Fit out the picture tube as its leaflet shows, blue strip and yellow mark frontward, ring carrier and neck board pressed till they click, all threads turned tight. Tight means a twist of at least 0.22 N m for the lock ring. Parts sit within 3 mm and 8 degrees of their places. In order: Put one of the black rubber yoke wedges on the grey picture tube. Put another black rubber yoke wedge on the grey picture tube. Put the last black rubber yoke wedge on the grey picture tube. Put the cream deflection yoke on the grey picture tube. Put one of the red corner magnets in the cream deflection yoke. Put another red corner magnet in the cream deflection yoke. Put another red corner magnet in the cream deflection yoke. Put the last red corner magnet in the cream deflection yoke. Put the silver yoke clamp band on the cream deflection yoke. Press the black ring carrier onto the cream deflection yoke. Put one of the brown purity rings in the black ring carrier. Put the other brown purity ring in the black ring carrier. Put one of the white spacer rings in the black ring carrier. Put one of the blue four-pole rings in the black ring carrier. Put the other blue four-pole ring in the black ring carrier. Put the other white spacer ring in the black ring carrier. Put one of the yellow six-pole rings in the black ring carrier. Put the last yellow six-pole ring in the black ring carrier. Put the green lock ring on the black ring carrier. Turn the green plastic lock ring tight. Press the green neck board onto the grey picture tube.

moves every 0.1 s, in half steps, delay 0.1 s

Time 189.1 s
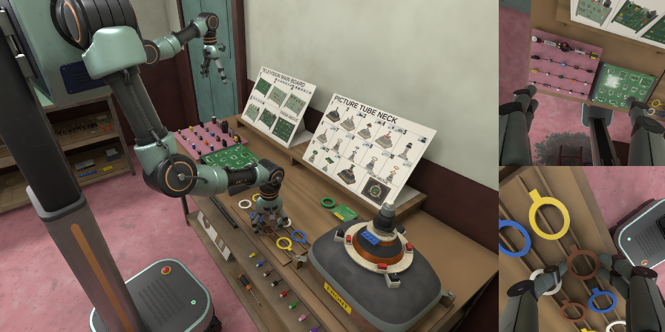C534 R507686429499600500401499487043t500471645i512532647m488530647e449594385 L453602587500600500569500428126t500575645i512426647m488426647e397560533

hold
Rt500518494i500483496m500483496
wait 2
R502486500
R502468498502502498500
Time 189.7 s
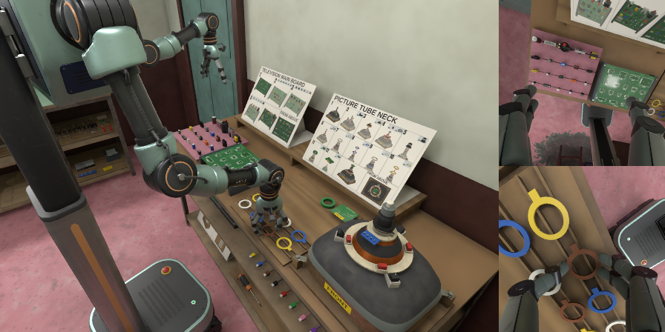C534 R507685429499600500401499487041t500472645i512531647m488529647e449594385 L453602587500600500569500428126t500575645i512426647m488426647e397560533

R503442495500514500500
R506420489500528500500
R523410478500542500500
R539410465500552500500
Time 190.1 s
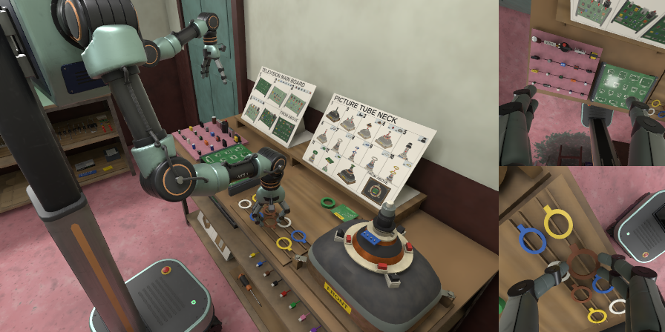C534 R509673427500600500400500500041t500472645i512531647m488529647e450593379 L453602587500600500569500428126t500575645i512426647m488426647e397560533

R554414459500558500500
R560418454500560502500
R561422452500558502500
R561424452500558500500
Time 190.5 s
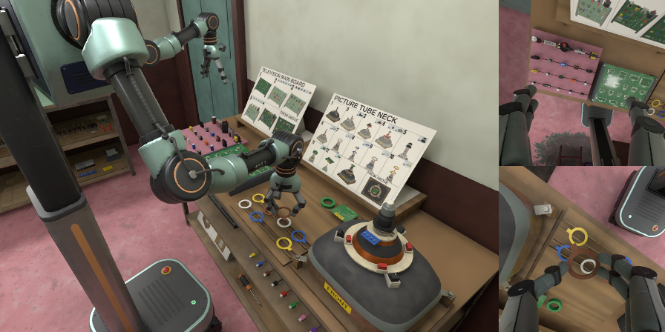C534 R522653417500600500411500546041t500472645i512531647m488529647e464581364 L454602587500600500569500428126t500575645i512426647m488426647e397560533

R561424452500558500500
R561424450500558500500
R563422450500560500500
R561424452502560500500
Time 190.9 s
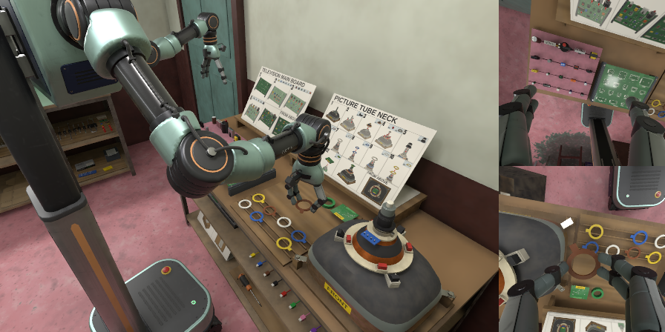C534 R534640408500600500434500575041t500472645i512531647m488529647e473571357 L454602587500600500569500428126t500575645i512426647m488426647e397560533

R561424450502560500500
R559426450500558502500
R559426448500558500500
R558426446500558500500
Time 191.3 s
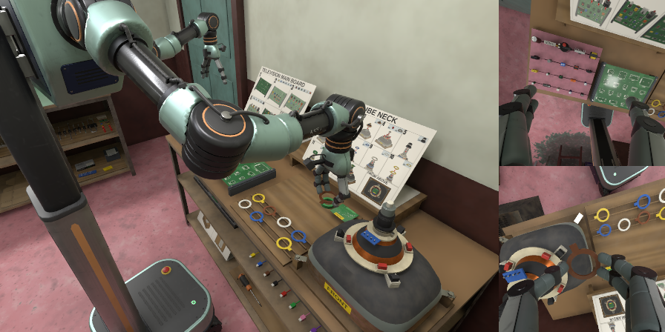C534 R548624398499600501472499596041t500472645i512531647m488529647e482555352 L454602587500600500569500428126t500575645i512426647m488426647e397560533

R560430444500558500500
R564436441500558500500
R567446437500556500500
R567460435500554498500
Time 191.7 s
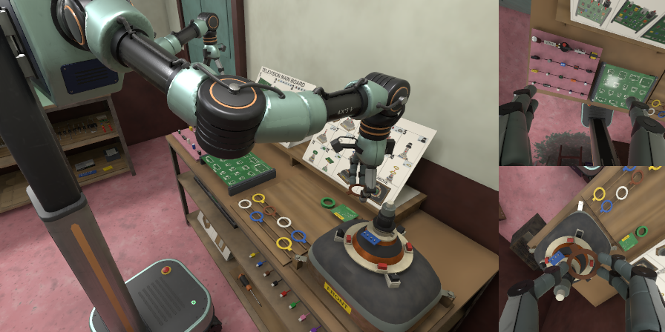C534 R562610386500600501514499599041t500472645i512531647m488529647e488546352 L454602587500600500569500428126t500575645i512426647m488426647e397560533

R556484443498548498500
R539506455498534500500
R517524477498516500500
R505532493498506498500
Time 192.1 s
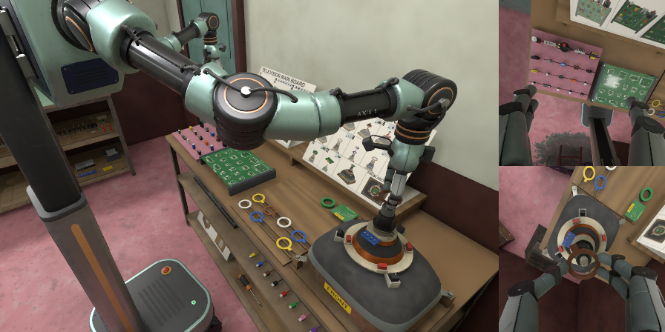C534 R573608375499600502543499590041t500472645i512531647m488529647e493548361 L454602587500600500569500428126t500575645i512426647m488426647e397560533

R496522501
hold
R496498499
hold
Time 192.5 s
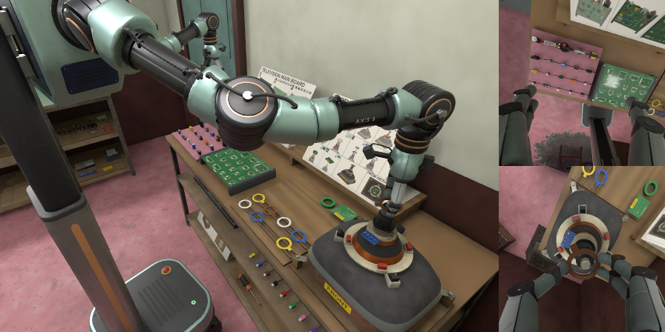C534 R573612375500600501544499590041t500472645i512531647m488529647e494550363 L454602587500600500569500428126t500575645i512426647m488426647e397560533

hold
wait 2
R494496501
R492496501
hold
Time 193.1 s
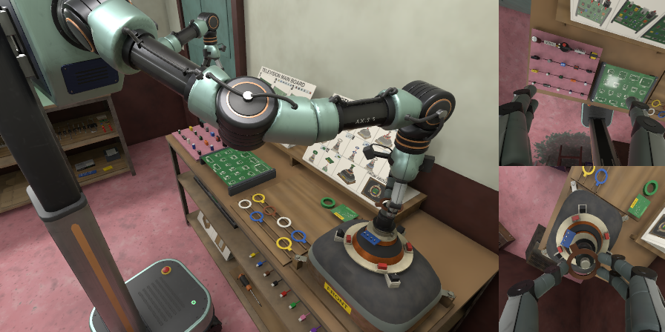C534 R573613375500600501544499590041t500472645i512531647m488529647e494551363 L454602587500600500569500428126t500575645i512426647m488426647e397560533

hold
hold
R496512503
R497530505
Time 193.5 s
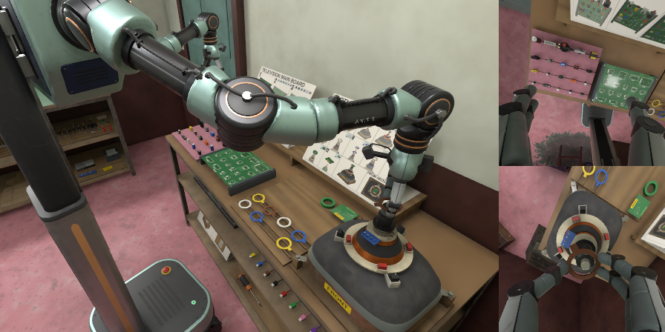C534 R573613375500600501544499590041t500472645i512531647m488529647e494550363 L454602587500600500569500428126t500575645i512426647m488426647e397560533

R497534505
R498530502
R496534501
R496538499
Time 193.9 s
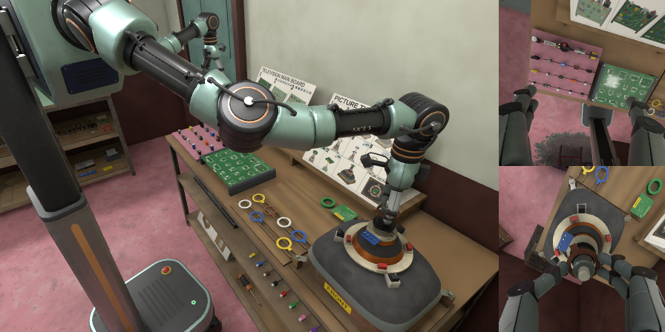C534 R573619376500600501544499590041t500472645i512531647m488529647e494553366 L454602587500600500569500428126t500575645i512426647m488426647e397560533

R496532501
R496522501
R496512501
hold
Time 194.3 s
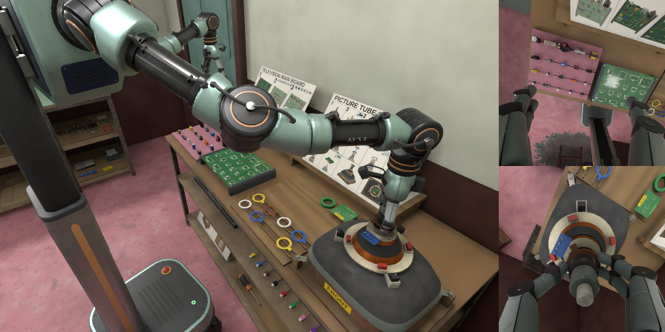C534 R573627376500600501544499590041t500472645i512531646m488529647e494556370 L454602587500600500569500428126t500575645i512426647m488426647e397560533

hold
hold
Rt500514496i500487497m500488497
Rt500505499i500496499m500496499
Rt500499500i500501500m500501500
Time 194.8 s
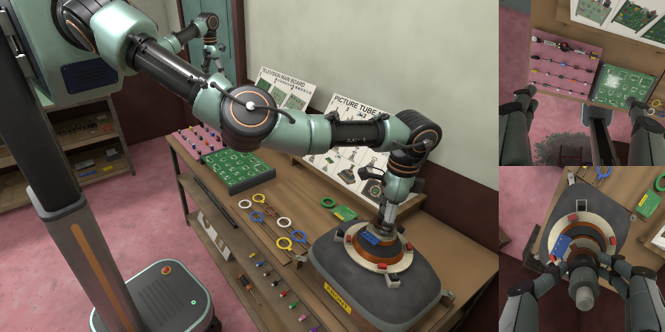C534 R573627376500600501544499590041t500471645i512531646m488529647e494556370 L453602587500600500569500428126t500575645i512426647m488426647e397560533

Rt500498500i500502500m500502500
Rt500497500i500503500m500503500
Rt500497500i500504500m500504500
Rt500497500
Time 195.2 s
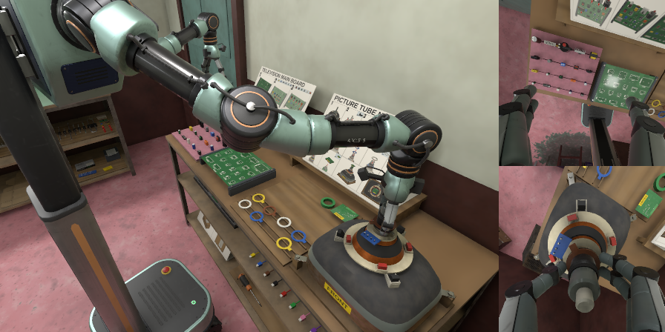C534 R573627376500600501544499590048t500468645i512534646m488532647e494556370 L454602587500600500569500428126t500575645i512426647m488426647e397560533

Rt500497500i500501500
hold
Rt500498500i500499500
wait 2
R496472499
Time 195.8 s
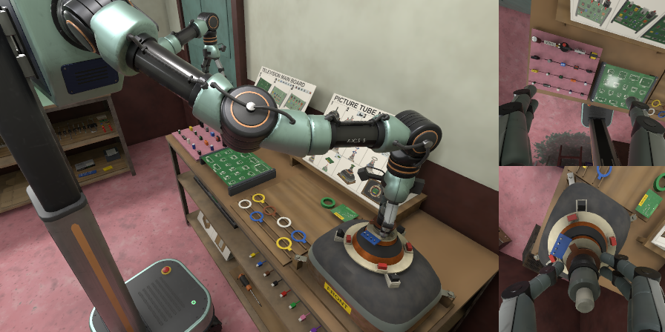C534 R573627376500600501544499590053t500465645i512535646m488534647e494556370 L454602587500600500569500428126t500575645i512426647m488426647e397560533

R496446499t500502500i500497500m500498500
R496430499t500504500m500496500
R492428503t500502500m500498500
R478448514500498500500t500506499i500495499m500495499
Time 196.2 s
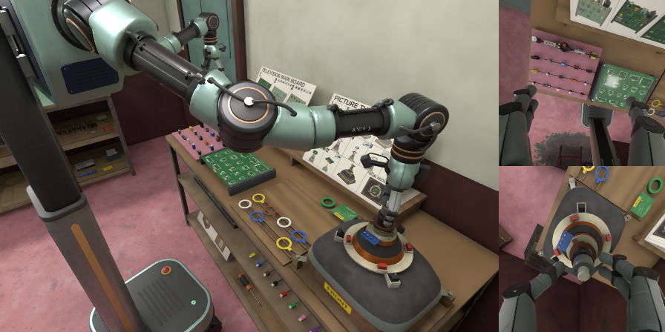C534 R573617376500600500544499590048t500467645i512533646m488532647e494553366 L454602587500600500569500428126t500575645i512426647m488426647e397560533

R462472528500496500500t500499500i500499500m500501500
R441500550500492502500i500501500m500501500
R425518566502492502500
R419534576502490502500
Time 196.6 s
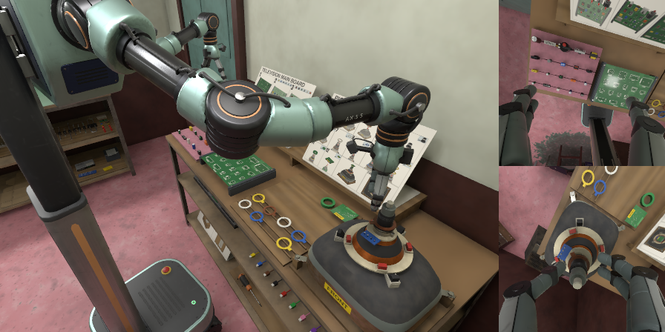C534 R565613383500600500540500591047t500467645i512531646m488531646e490550357 L454602587500600500569500428126t500575645i512426647m488426647e397560533

R423544577502490500500
R429552578502492500500
R431558578500492502500
R437558575500490502500
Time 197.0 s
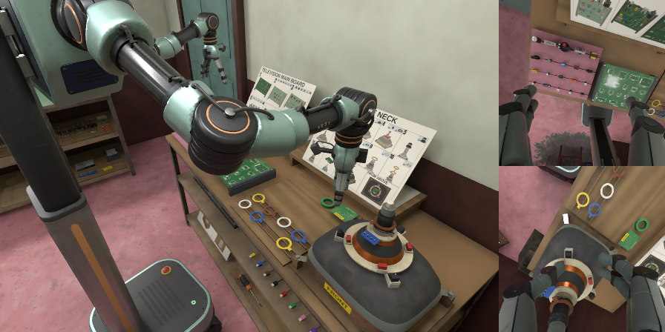C534 R548625401500600500534500594048t500467645i512532646m488532646e483559355 L454602587500600500569500428126t500575645i512426647m488426647e397560533

R437560575500490500500
R439562574500490500500
R439564574500490500500
R441566574500490500500
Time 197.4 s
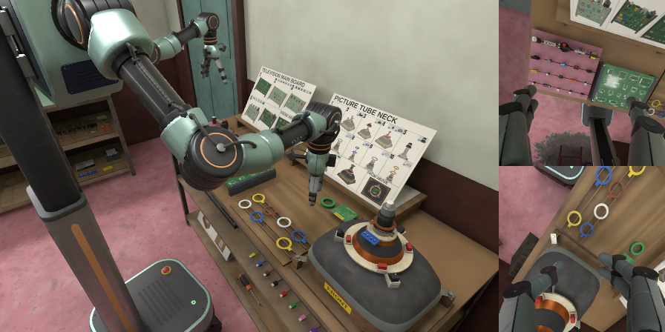C534 R537637415499600500528500596048t500467645i512532646m488532646e477571363 L454602587500600500569500428126t500575645i512426647m488426647e397560533

R443564574500492498500
R443566574500492498500
R441568574500490500500
R445566572500490500500
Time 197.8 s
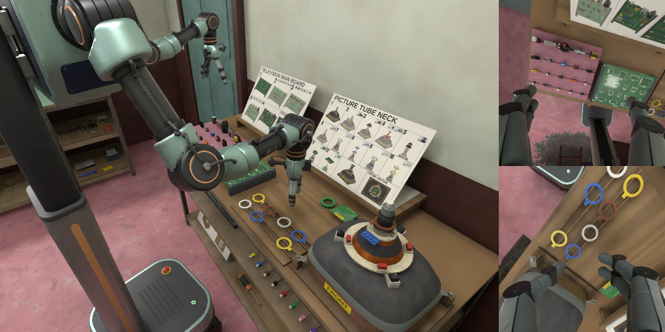C534 R525652431500600500521500598048t500467645i512532646m488532646e466586377 L454602587500600500569500428126t500575645i512426647m488426647e397560533

R446566571502490500500
R445570574502490500500
R448568569500492498500
R458558553500494498500
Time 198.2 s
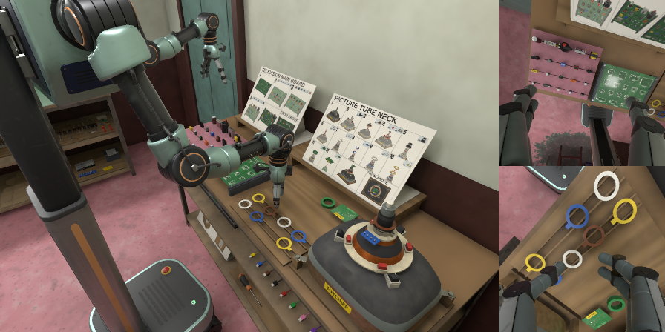C534 R514666446499600500514500599048t500467645i512532646m488532646e455593393 L453602587500600500569500428126t500575645i512426647m488426647e397560533

R471544533500494498500
R484526517
hold
hold
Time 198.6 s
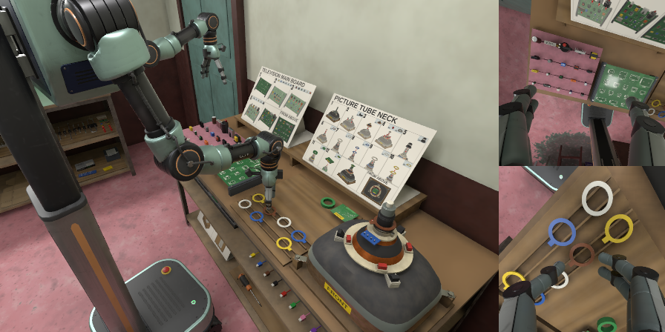C534 R509675453500600500511500599048t500467645i512532646m488532646e450595403 L453602587500600500569500428126t500575645i512426647m488426647e397560533

hold
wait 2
R502498498
hold
R502498498
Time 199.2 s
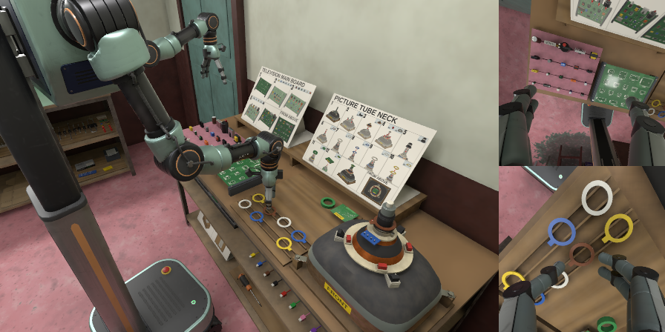C534 R509675453500600500511500599048t500467645i512532646m488532646e451595403 L453602587500600500569500428126t500575645i512426647m488426647e397560533

hold
hold
hold
R496520499
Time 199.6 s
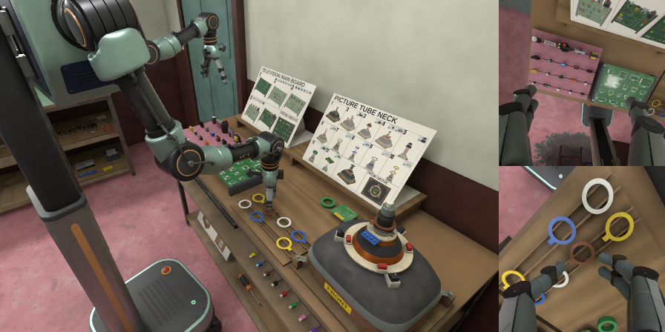C534 R510675453500600500511500599048t500467645i512532646m488532646e451595403 L453602587500600500569500428126t500575645i512426647m488426647e397560533

R492542499
R494542501
R498532500
R500516498
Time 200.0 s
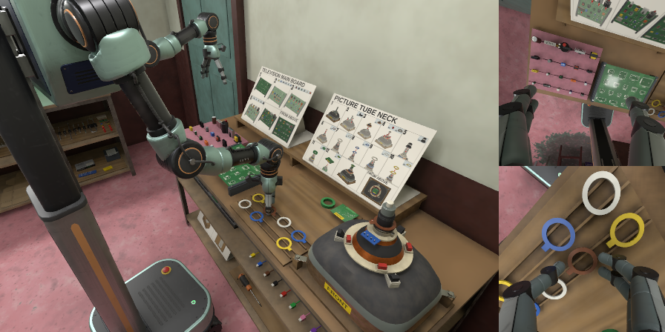C534 R509682453500600500511500599048t500467645i512532646m488532646e451595405 L453602587500600500569500428126t500575645i512426647m488426647e397560533

R498504498
hold
R498498498t500504500i500496500m500496500
Rm500495500
Rt500504500i500496500
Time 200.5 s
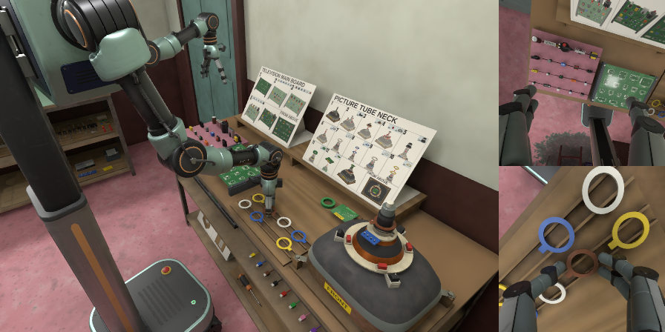C534 R509684453500600500511500599045t500468645i512531646m488530646e452595406 L453602587500600500569500428126t500575645i512426647m488426647e397560533

Rt500504500i500496500m500495500
Rt500504500i500496500m500496500
Rt500499500i500496500m500499500
Ri500496500m500501500
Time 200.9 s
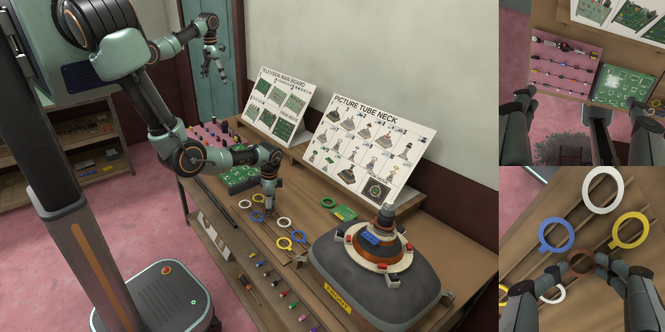C534 R509684453500600500511500599037t500472645i512525646m488526647e452595406 L453602587500600500569500428126t500575645i512426647m488426647e397560533

Ri500496500
Ri500496500
Ri500496500
Ri500496500
Ri500495500
Ri500495500
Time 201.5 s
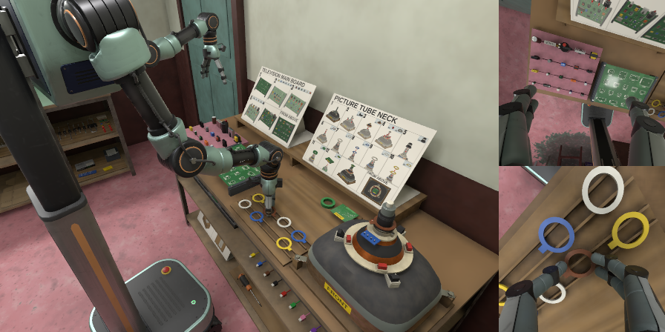C534 R509684453500600500511500599038t500469645i512521647m488527647e452595406 L453602587500600500569500428126t500575645i512426647m488426647e397560533

Ri500495500
Ri500494500
hold
Ri500494499
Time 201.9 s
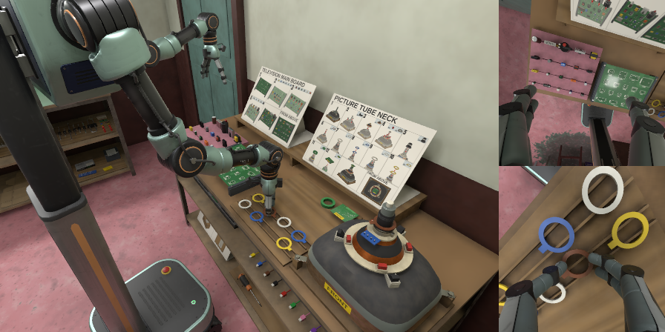C534 R509684453500600500511500599035t500469645i512517647m488527647e452595406 L453602587500600500569500428126t500575645i512426647m488426647e397560533

Rt500501500i500498499m500499500
Rt500505499i500496498m500496499
Rt500508499i500494498m500494499
hold
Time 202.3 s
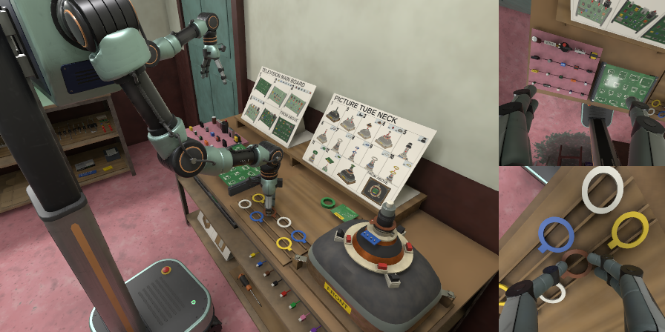C534 R509684453500600500511500599032t500471645i512516647m488524646e452595406 L453602587500600500569500428126t500575645i512426647m488426647e397560533

hold
hold
R500490498500512500500
R504482497500528500500
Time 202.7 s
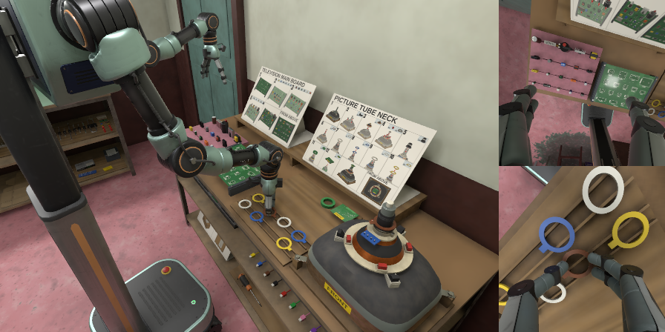C534 R509683453500600500514500599026t500474645i512514646m488521646e452595405 L453602587500600500569500428126t500575645i512426647m488426647e397560533

R512482496502552500500t500506498i500493498m500497499
R517490493502572500500t500505499i500494499m500496499
R515494494500568500500t500502501i500498501m500498501
R508498497500536500500i500499502m500499502
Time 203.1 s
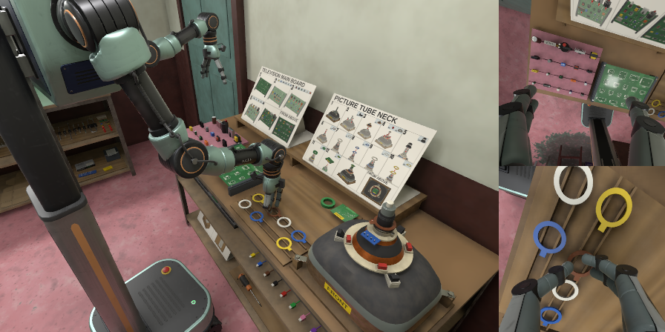C534 R512681451500600500550500586016t500480643i512507645m488519645e453594404 L453602587500600500569500428126t500575645i512426647m488426647e397560533

Rt500501502i500498502m500498502
Rt500503501i500496501m500496501
R498498498500500500500t500504501m500494500
R498498498t500505500m500494500
